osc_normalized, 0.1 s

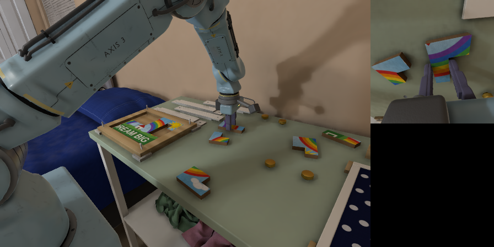R 650 -13 20, 0 0 -100, 98 19 0, 28. Base. Camera 119 -381 341, 60 67 -42, 71 -70 -10

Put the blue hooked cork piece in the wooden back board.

[-0.004, 0.006, 0.059, 0.000, 0.000, 0.014, 0.43, 0.000, 0.000, 0.000]
